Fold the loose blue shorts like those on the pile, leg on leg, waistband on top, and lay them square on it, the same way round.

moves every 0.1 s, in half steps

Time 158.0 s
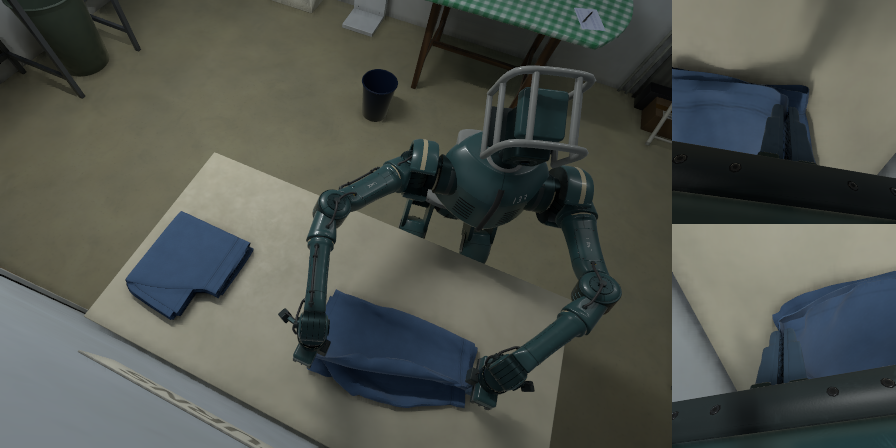C562 R495757288495599489541512590002e508705368 L602766266495599489460487409004e665708316

R487550470e520528469 L492530481
R489542478e518524473 L495524486498500501500
R491532484498500501500e512520479 L496520491
R495522489e508516487 L497514492
R497512495e504506495
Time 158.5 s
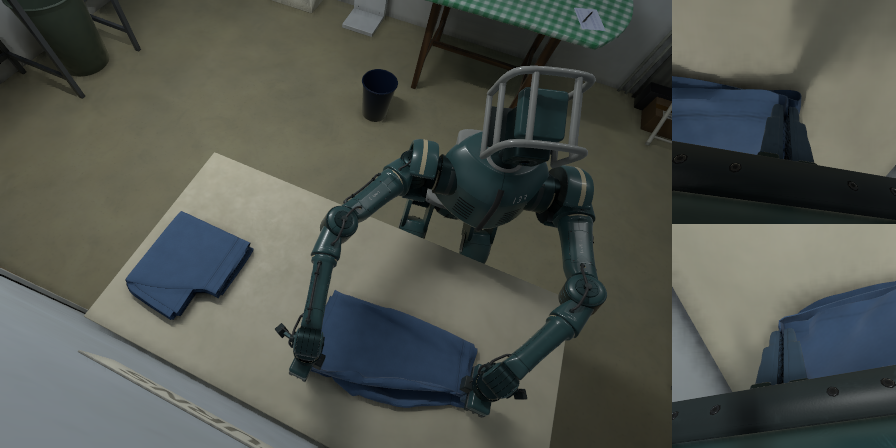C562 R492769282495599488541513590002e512711361 L600773262494599487460486410004e661712316

R499504498 L500502500
hold
hold
hold
R500498500
hold
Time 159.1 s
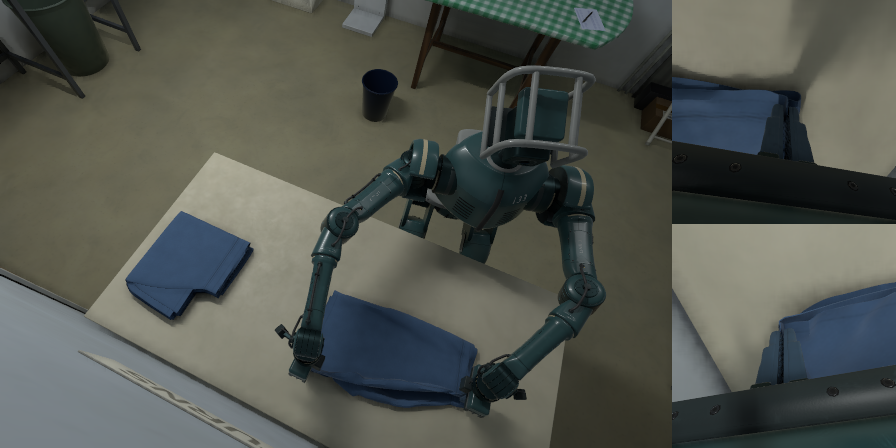C562 R492770281495599488541513590002e512711361 L600773262495599487460486410004e661712316

hold
R498504497498500501500 L499502498
R494508492 L500504497
R493514490498500501500 L499508496
R493516490497500502500 L499510496
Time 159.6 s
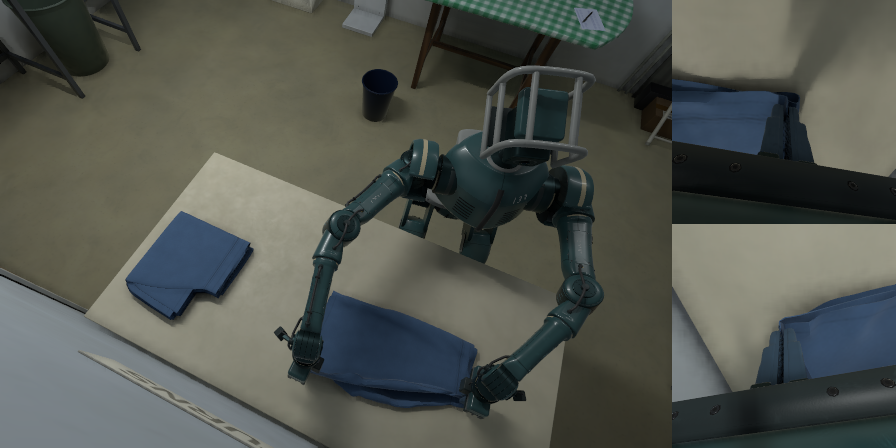C562 R491772280494599487541514590002e514712360 L600775261494599488460486410004e660713316

R493518490 L499510498
R495518493 L499508498
R498518497498500501500 L500510497
R499518498 L500512497
R499514498 L499510498
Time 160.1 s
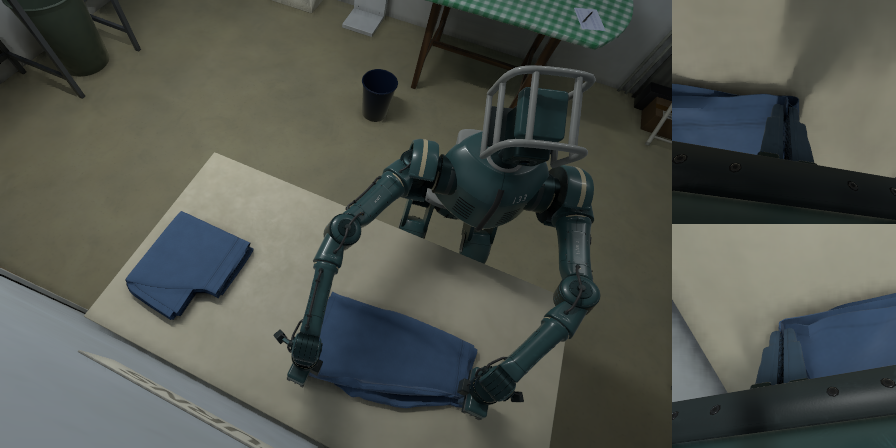C562 R490777279494599486541516590003e514715359 L600777261494599487460486410004e659715317

R500510500 L500506500
L500504500
R498502501
hold
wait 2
R498500497498500501510 L500500497498500501507
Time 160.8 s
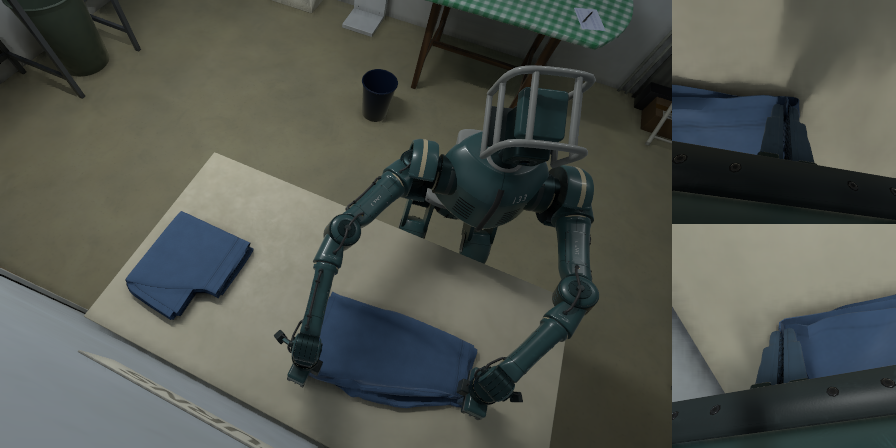C562 R490778279494599486541516590003e514716359 L600778261494599487460486410004e659716317

R497498492497500502519 L498498494498500501518
R496496491495500503500 L497498492497500502500
R496496491494500502521 L495498493496500501518
R497496492494500502500 L497496492496500501500
R497498492495500503514 L494496492497500502513
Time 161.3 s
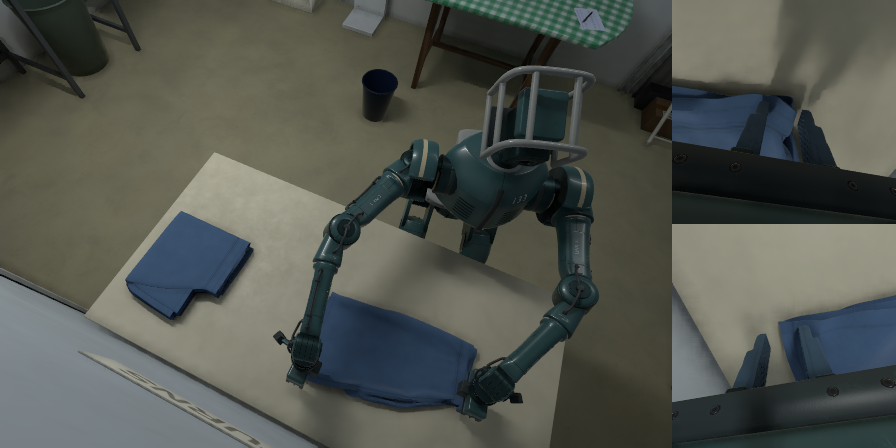C562 R489777276492598481540521589033e514716359 L599777259493599484460483410034e659715317

R495498493495500503500 L497496492
R495496493495500503500 L497498495498500501500
L498500497
L499500498
hold
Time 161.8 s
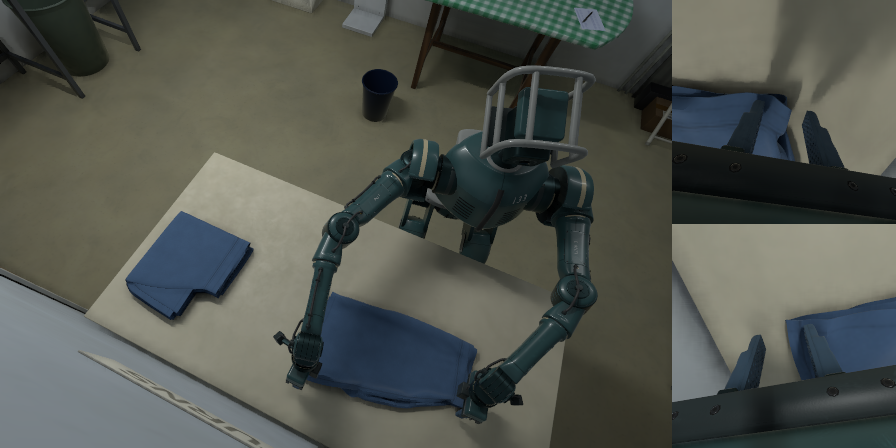C562 R489776275490597478540524588044e513715360 L599777257492598483460481410044e658715317

hold
L500498500
R500490500e500488500 L500490500e501488502
R500476500e500472500 L500476500e502472499
R502460499e500460500 L500460500e502458499
R500452500e500454500 L500452500e502452499
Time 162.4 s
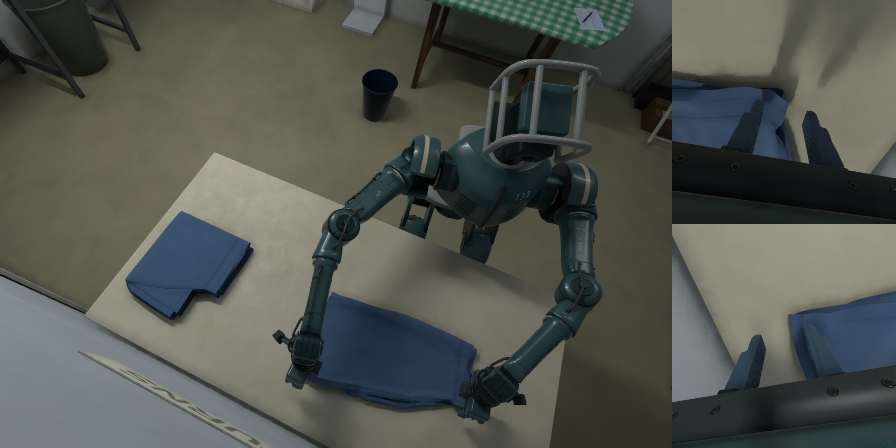C562 R489771275490597478540524588044e513710360 L599771257492598483460481410044e658710317

R500446500e500450500 L500448500e502450499
R500444500e498450501 L500446500e502450499
R500452500e500454500 L500450500e500452500
R500462500e500458500 L500462500e500458500
R502478499e502470499 L500478500e500470500
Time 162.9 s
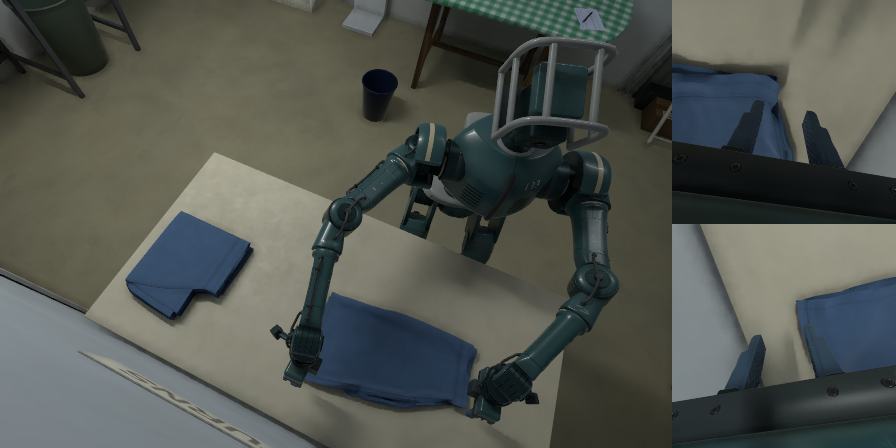C562 R489757275490597478540524588044e513697360 L599758257492598483460481410044e658697317

Re502486499
hold
hold
hold
hold
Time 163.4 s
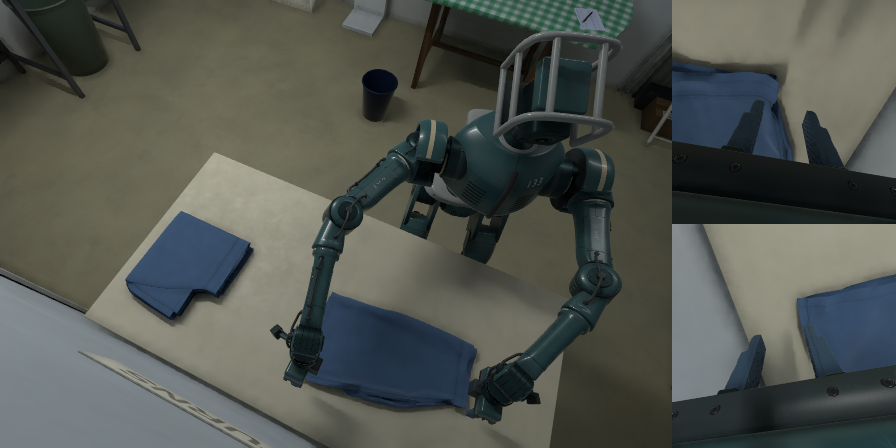C562 R489756275490597478540524588044e513695360 L599757257492598483460481410044e658695317

R498500501 L500500500 B500499500
B498493499
B496484499
B495477499
B495475498
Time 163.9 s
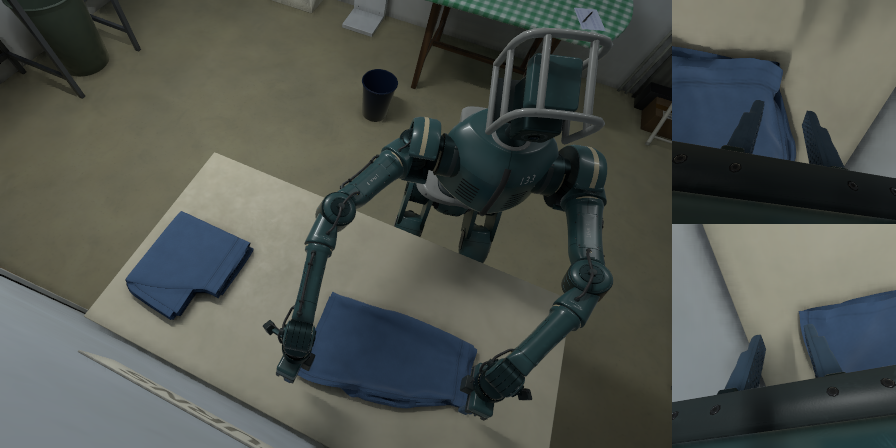C562 R483756278490597478540524588044e508695363 L593757260492598483460481410044e652695319

B495477498
B496483499
B498491500
hold
hold
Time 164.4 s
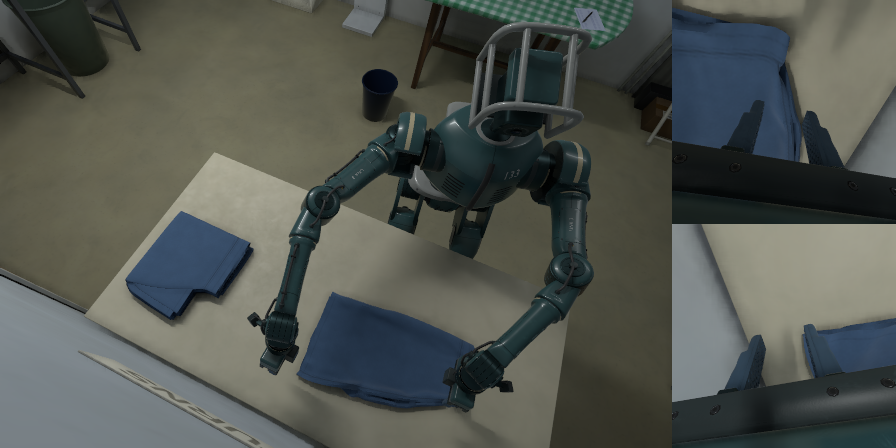C562 R475757282490597478541524588044e500695366 L585757263492598483460481410044e644695323

hold
hold
hold
hold
R506500498500496500500 L499500506500504500500
R510500498501492502500 L498498511500508497500
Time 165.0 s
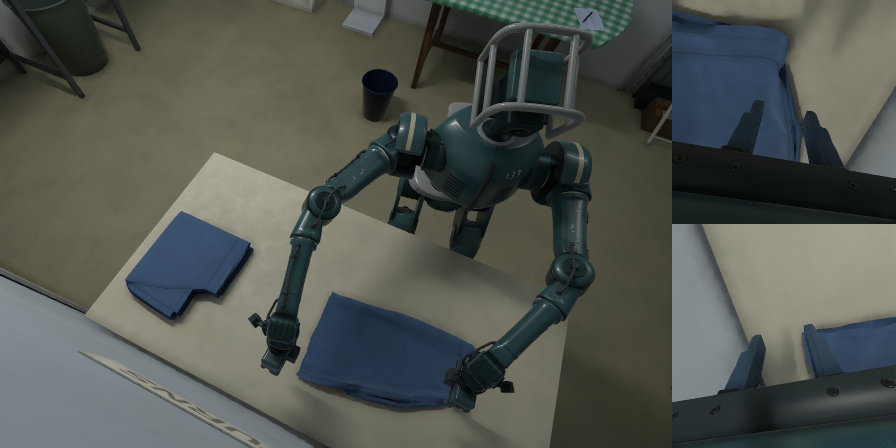C562 R475756282490597478540524588044e500695366 L585757263492598483459481411044e645695322

R517500496502488503500 L498496514500512497500
R523500494504484502503 L495498518500516497503
R528500495504480502500 L496498522500520497500
R533500494504476502500 L494496526500524497500
R538500491505472504500 L491494533502528496500
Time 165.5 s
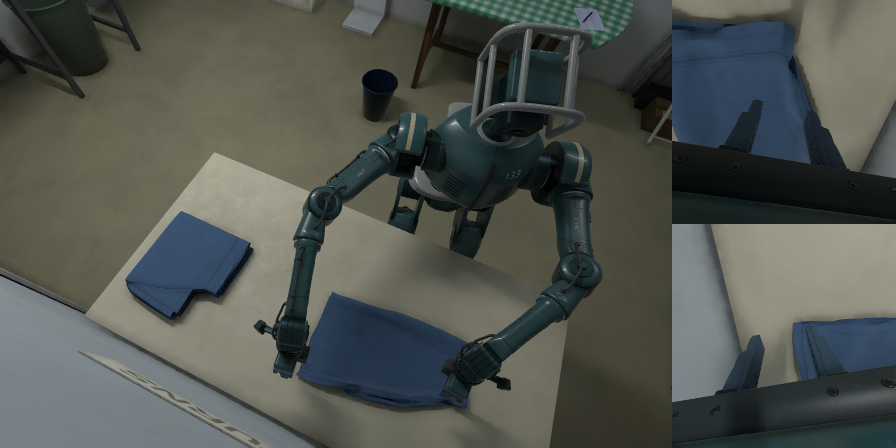C562 R482756280491597479523522595047e501695365 L583756269492598485444483419047e648693322

R542500490505470504500 L489496537501530494500
R544500489505468504500 L488498538501532494500
R546500489505466504503 L486500539503534493503
R546500489506466505500 L484498540503534493500
R544500489506468505500 L482498540501532494500
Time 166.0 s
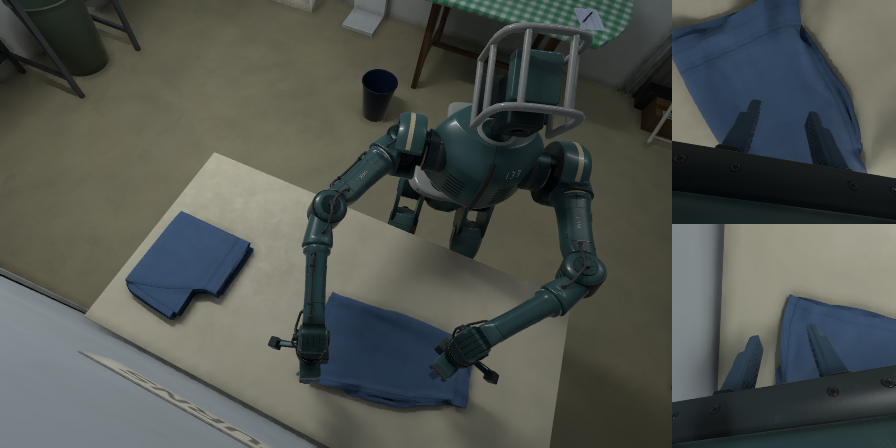C562 R495756278492598482492518598050e504694362 L580755280494599488420488441050e648691322

R544500489505468504500e519490485 L482498540501532494500
R545502491505466504503e517492486 L482500540501534494503
R545500491506466505500 L480500538502534496500
R546502489505466504500 L478502538502534496500
R544504489503466505500 L476504539502534496500
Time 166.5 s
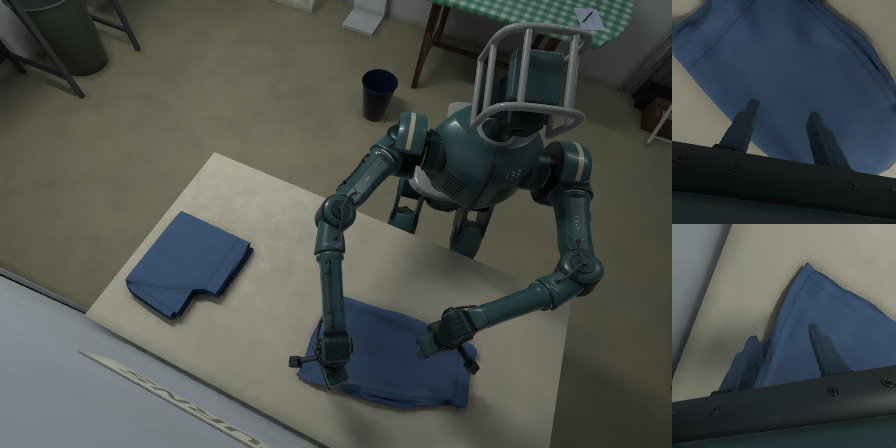C562 R507757275493599484460512591053e509693358 L574755291495599490405493469053e646690323

R544506489503466505500 L476508539502534496503
R544508489505466504500 L476510539502534496500
R545512488505466504504 L473514538500534497500
R544514489502466503500 L472516540500534497500
R542516490502468503505 L472518540500534497500
